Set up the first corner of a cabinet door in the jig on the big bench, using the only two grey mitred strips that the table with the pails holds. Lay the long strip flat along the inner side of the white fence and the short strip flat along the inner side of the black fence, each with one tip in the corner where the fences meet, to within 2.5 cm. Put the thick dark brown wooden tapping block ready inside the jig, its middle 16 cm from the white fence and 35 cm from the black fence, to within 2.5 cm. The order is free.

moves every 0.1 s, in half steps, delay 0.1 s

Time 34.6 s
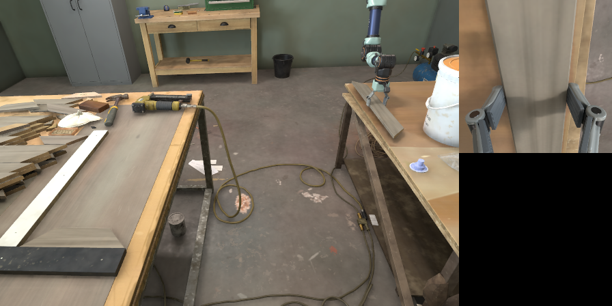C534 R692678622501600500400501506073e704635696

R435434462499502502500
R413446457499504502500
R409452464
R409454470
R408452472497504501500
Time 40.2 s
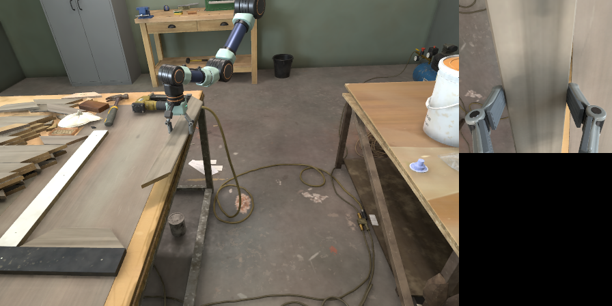C534 R440645506500600500401500513073e481605569

B532445499
B531447499
B530450499
B528453500
B526456500
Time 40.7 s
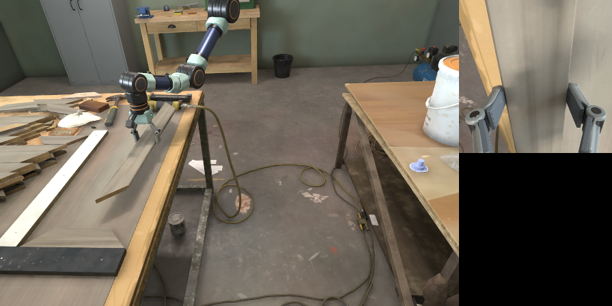C534 R408645491500600500401500513073e446605551

B525458500
B522462499
B520466499
B518469500
B517472500
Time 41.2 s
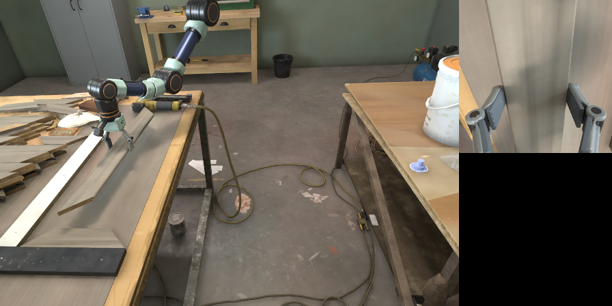C534 R386645480500600500401500513073e425605541

B515476500
B512479499
B510483500
B508487500
B506491500
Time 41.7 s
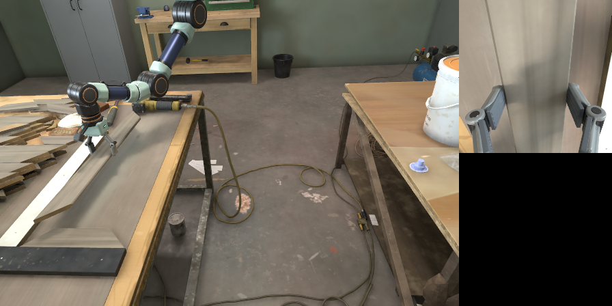C534 R375645475500600500401500513073e416605537

B503494500
hold
hold
hold
hold
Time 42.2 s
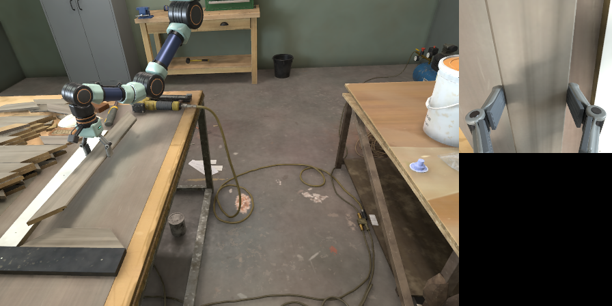C534 R373645473500600500401500513073e413605535

hold
R484504498
R465512496500498500500
R444528495
R436540495499498502500
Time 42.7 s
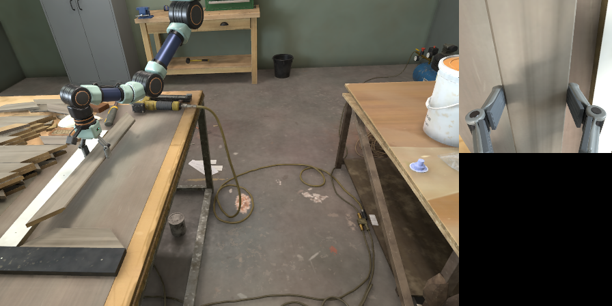C534 R368647473500600501401500512073e410601534

R450554497
R475554498
R494546500
R498532499
R499522497
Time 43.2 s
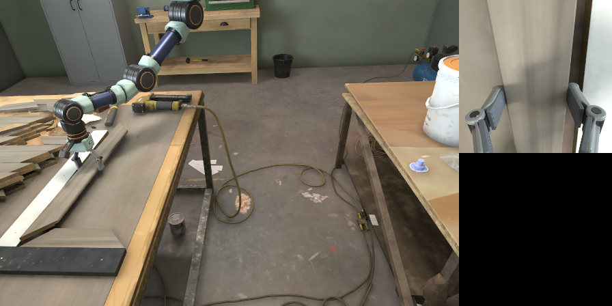C534 R360660473500600500401500512073e406597534

R501518498
R501510498
hold
R498500499500498500500
hold
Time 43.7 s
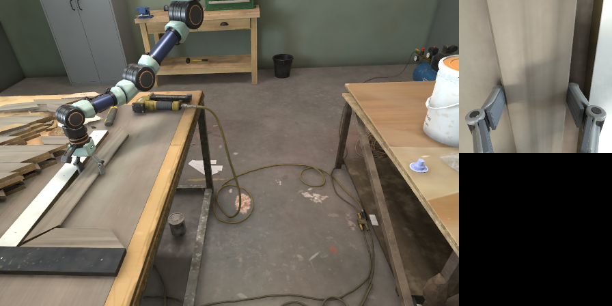C534 R360664473500600500401500512073e405596533

hold
R500496500500500500500
hold
hold
hold
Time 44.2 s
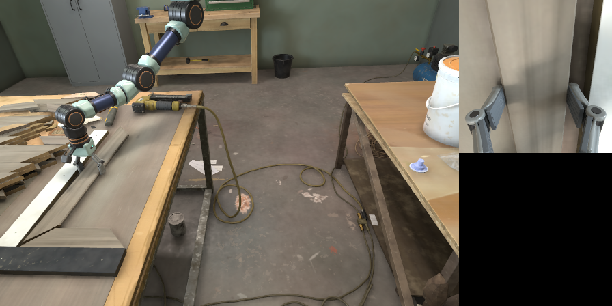C534 R360664473500600500401500511073e405596533

R499500497500500500510
hold
hold
hold
hold
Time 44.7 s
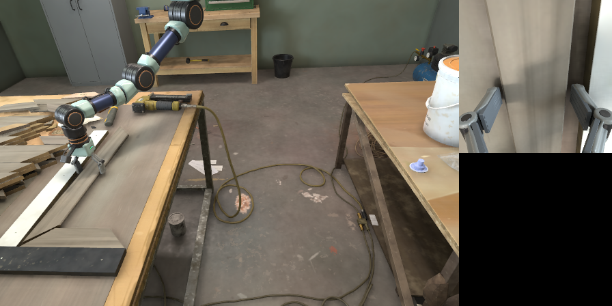C534 R360664472500600500401500511083e405596533

R500500500501500504500
R500500500500500511500
R502498501502500518500
R502496501503500522500
R499494497502498524500
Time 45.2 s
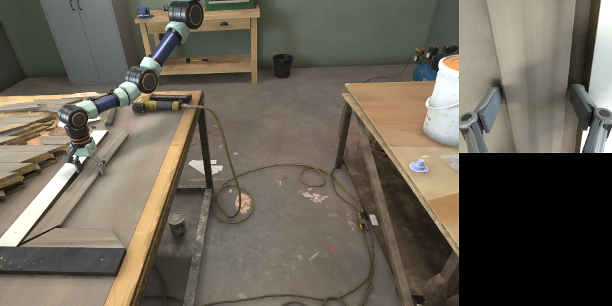C534 R360664472493600501401493511083e408600534

R493494495503498520500
R485494495503498516500
R482494491500496511500
R480494491499496510500
R475494491501496509500
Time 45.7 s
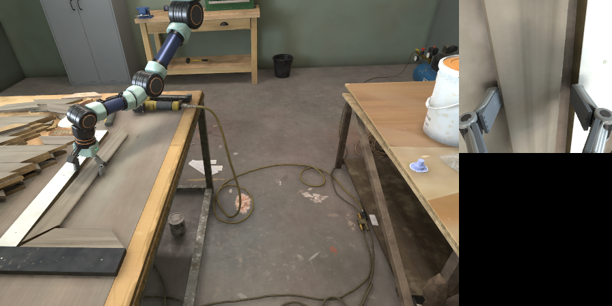C534 R358662471477597502403477508084e412603534

R475494491501496509500
R477494492499496508500
R483496494
hold
R494498498
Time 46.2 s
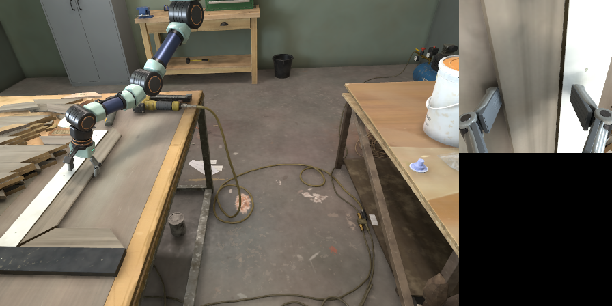C534 R354661470471596502404471506084e411601533

R496498499
hold
R498498499
R509490499
R522478499501500498500
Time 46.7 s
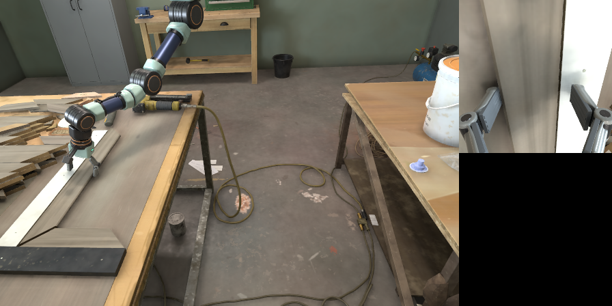C534 R353661470471596502404471506084e411601533

R543470498501500485500
R558466497499502474508
R546468514498508470500
R524472540497518471500
R491478569497528478500
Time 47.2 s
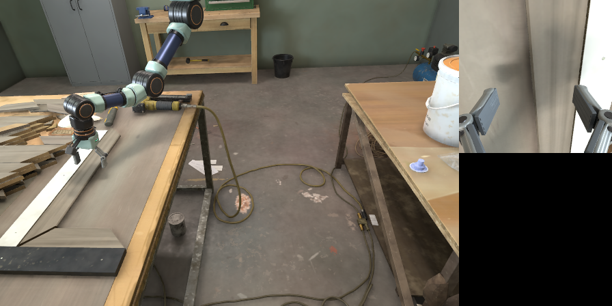C534 R364652473489599501401489512091e412605535

R466484584497532484500
R451488591498536489500
R442490594499538491500
R438492591500536494500
R439494589501536496500
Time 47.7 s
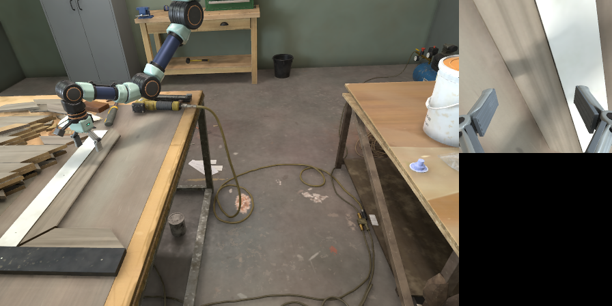C534 R352649495499600499410499543091e405611548

R437494590501536498500
R437496590501536498500
R434496591502536501500
R435496588502534501500
R437494588502536501500
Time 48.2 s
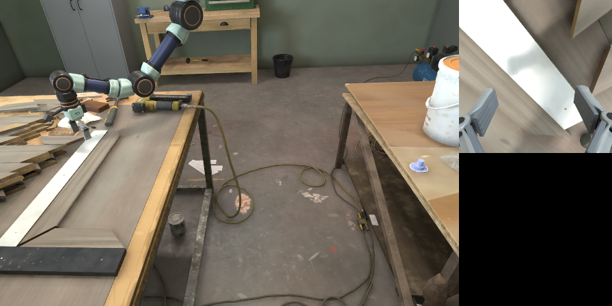C534 R335647519500600500428500569091e396611559

R437494588502536501500
R438496591500536500500
R440496593500536500500
R444496593502536501500
R445496595502536501500
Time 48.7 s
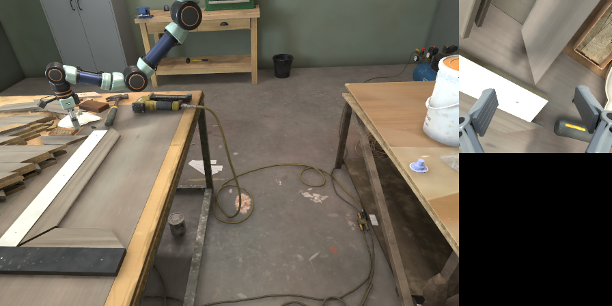C534 R319646543501600500454500589091e388608570

R447496596501536503500
R451496597499536502500
R459498598500536500500
R462498601502536501500
R471500606502538501500
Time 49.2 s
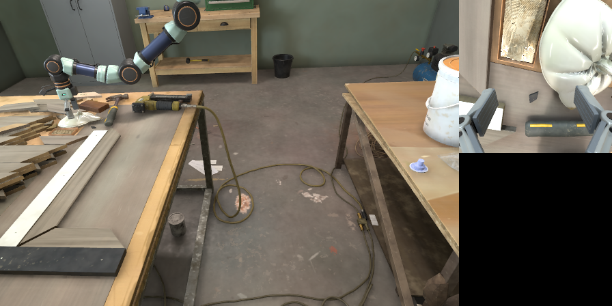C534 R307645569500600500486500599091e381603582

R482500606502536501500
R498502609500536500500
R508502609500534500500
R513504606502534501500
R509504607502534501500
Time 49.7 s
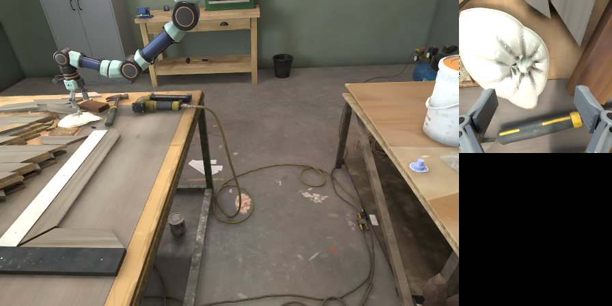C534 R306646597500600500519500598091e381605596

R501502604500534500500
R494500595500532500500
R491498575502526501500
R492500552502518501500
R494500528
